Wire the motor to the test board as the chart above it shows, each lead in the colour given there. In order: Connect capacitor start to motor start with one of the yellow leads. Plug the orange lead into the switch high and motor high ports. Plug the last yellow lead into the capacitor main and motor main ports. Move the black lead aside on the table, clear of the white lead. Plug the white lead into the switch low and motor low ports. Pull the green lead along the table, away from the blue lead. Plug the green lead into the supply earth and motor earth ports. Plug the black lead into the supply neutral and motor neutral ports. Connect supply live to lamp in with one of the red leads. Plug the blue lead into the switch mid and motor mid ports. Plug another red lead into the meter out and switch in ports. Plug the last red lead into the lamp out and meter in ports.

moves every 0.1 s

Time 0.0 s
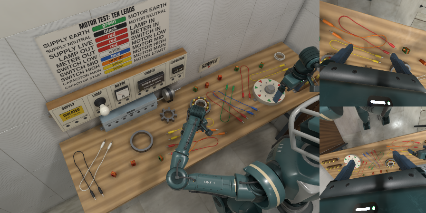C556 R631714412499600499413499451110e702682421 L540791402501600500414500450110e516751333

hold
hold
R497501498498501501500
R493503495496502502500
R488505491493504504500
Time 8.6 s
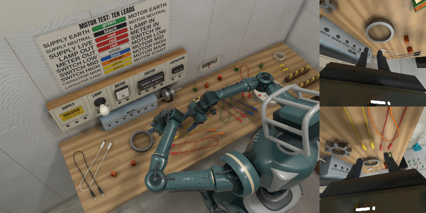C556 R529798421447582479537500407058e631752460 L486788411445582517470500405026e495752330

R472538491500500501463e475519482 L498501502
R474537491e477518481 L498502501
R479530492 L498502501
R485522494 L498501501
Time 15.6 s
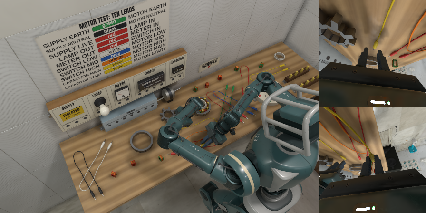C556 R552799394447582479537500407011e633753461 L516814426446582480535500406026e507745377

hold
hold
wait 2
L501502500500499500500
L502504500
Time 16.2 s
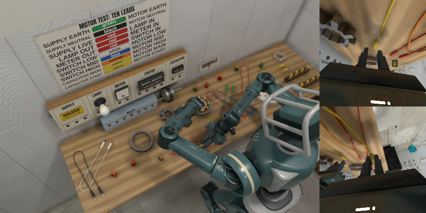C556 R552799394447582479537500407011e633753461 L516814426447582480535500406026e507746377

L503505500
L503505499
L503505499500499501500
L503505499
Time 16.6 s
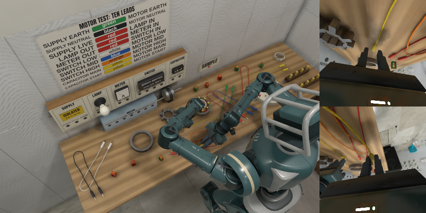C556 R552799394447582479537500407011e633753461 L517817426446582479536500407026e507747378

L502505499500499500500
L501505499
L499505499
L498505498
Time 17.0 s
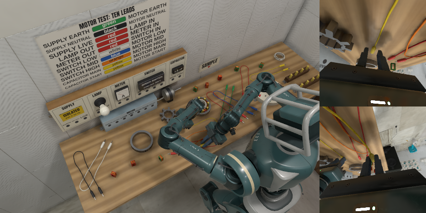C556 R552799394447582479537500407011e633753461 L517819426446582479537500407026e507748378

L497505498
L497505498
L496504499
L496503499
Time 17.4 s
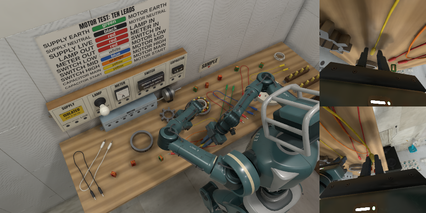C556 R552799394447582479537500407011e633753461 L516821425446582479536500407026e507749377

L496503498
L496504498
L496504498
L496503499
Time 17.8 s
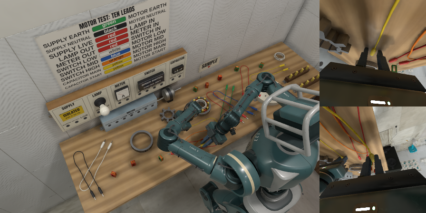C556 R552799394447582479537500407011e633753461 L515822424447582479536500407026e506750377

L500500500
hold
hold
hold
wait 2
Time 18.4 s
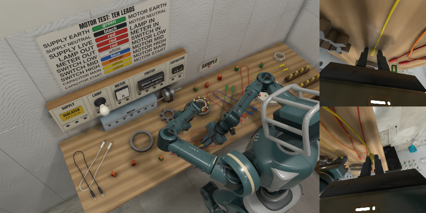C556 R552799394447582479537500407011e633753461 L515822424446582479537500407026e506750376

L500500500500500500474
hold
hold
hold
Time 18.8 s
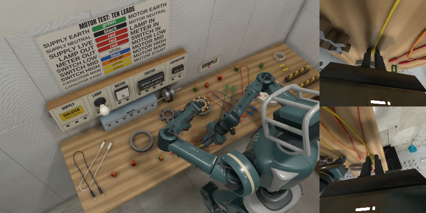C556 R552799394447582479537500407011e633753461 L515822424446582479537500407012e506750377

hold
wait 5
R500498500 L500496500
R500495500 L500485500
R500489500 L500472501
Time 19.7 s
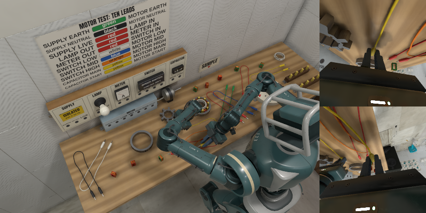C556 R552798394447582479537500407011e633752461 L515817425446582479536500407012e506749376

R500482502 L501459502
R501476504 L501450504e502465499
R501470507 L501447506e507451501
R501465509 L502446509e513447503
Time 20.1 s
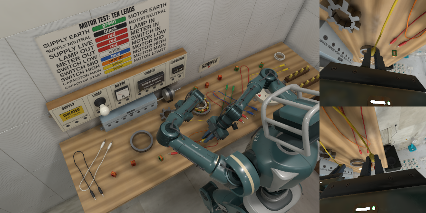C556 R552786396447582479537500407011e634747462 L515796427446582479536500407012e507735375

R501463511 L502447510e515453502
R501462512 L502447511e517458501
R502461513500501500500 L501447511e519460500
R504461517501503500500 L499447510500503500500e516465496
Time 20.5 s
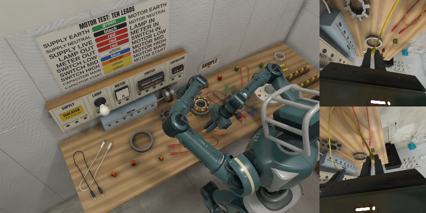C556 R553769402446582479536500407011e637738463 L516773431446582479536500407012e514715376

R507461524501508500500 L496448507500508500500e509474489
R511465530500514500500 L493455502500513500500e498486483
R515473536500519500500 L488466495500518501500
R518482538500523500500 L485478490500522501500
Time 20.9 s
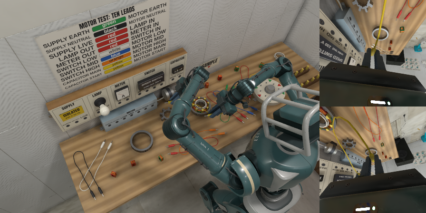C556 R559756416443582492515500401011e646730465 L512756431443582492514500401012e514708368

R519491538500524500500 L484489487500524500500
R518495536500525500500 L486495486500524500500
R515497534501525500500 L489497488499524500500
R512497532501524500500 L494496490499524500500
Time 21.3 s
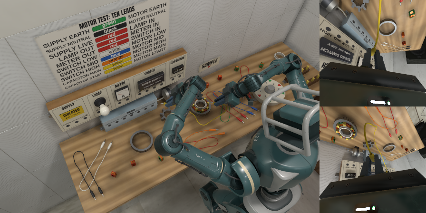C556 R566753431444582513478500402011e655726467 L507753426444582512478500402012e506710352

R508496529500524500500 L498496493500524500500e489508468
R504496526500525500500e500486495 L503497495500524500500e492507471
R500496524501525500500e493484493 L507497497500524500500
R496496522501524500500 L512496500500524500500
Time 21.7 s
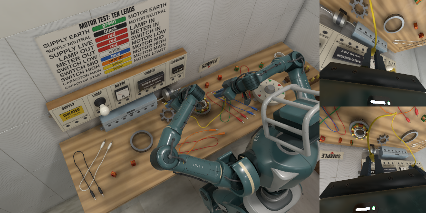C556 R567752442452582532444500417011e656721465 L509752424452582532445500417012e503713340

R492496520500524500500 L515496502500524500500
R489496520500524500500 L514498504500524500500
R483496522500524500500 L510500506500524500500
R475496524501521500500 L502502509500521500500
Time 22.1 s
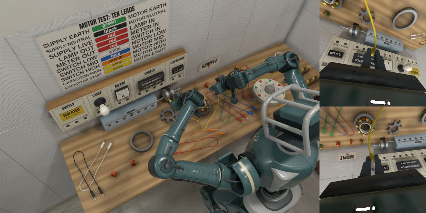C556 R561750451467582546419500441011e647717461 L514751426466581547419500441012e500718334

R464497526501515501500 L487507515500514500500
R459501527500508501500e468501485 L476516519500507500500
R461507527500503501500 L474530520500503500500e496511505
R468511526501501501500 L479541518501501500500e496512506
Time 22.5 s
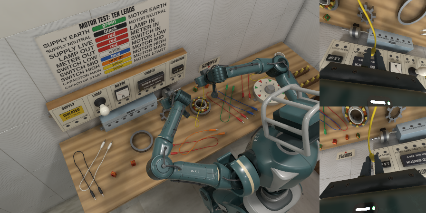C556 R545752462472582550412500452011e633717454 L504760434471582550414500450012e499722334

R477515523 L486548514e495516507
R483517521500499501500 L491551511e496515509
R486519520 L493552511
R488521520 L492551514
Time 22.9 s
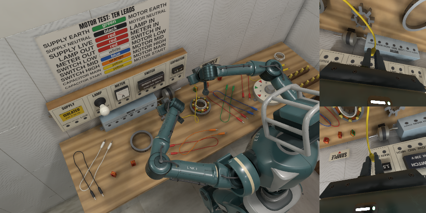C556 R538759472472582550412499452011e628723453 L500782439471581550414500449012e497729338

R489523519 L490551517
R489526519 L489548520
R488529519 L487546523e502513528
R489528518500500501500 L487541524
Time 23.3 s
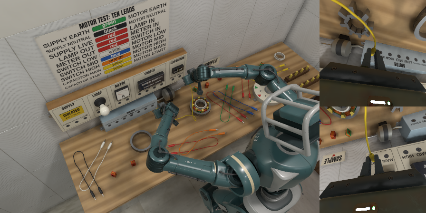C556 R533771480472582550412499452011e624730453 L495803448471581550414500450012e496736348

R492522514 L489532520
R495514509 L492520513
R498506504 L496508506
hold
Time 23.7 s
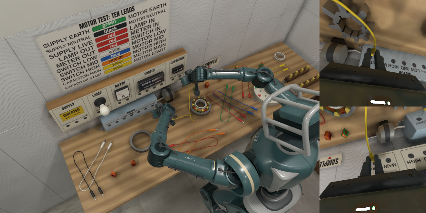C556 R531776483471582550412499452011e622735452 L492810453471581550414500449012e497740355

R500500500
hold
L500500500
L500500501
R499500501 L500500503
R497500502 L499501505499501499500
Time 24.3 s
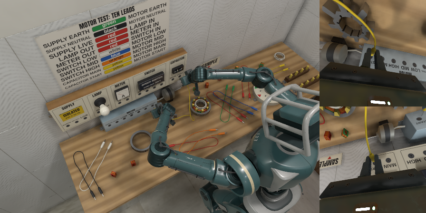C556 R531776483471582550412499452011e622735452 L492810453471581551414501449012e497740355

R497501503 L498501505
R497501504500500499500 L498500505
R497500505 L498500504
R497500505 L497500504
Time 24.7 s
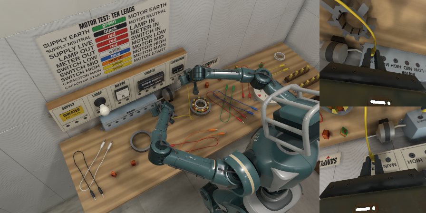C556 R530777485472582550412500452011e620735451 L491810455472582550413501450012e498740357

R497500504 L497500504
R498500504 L497500505
R497499505 L497500505
R497499505 L497500505
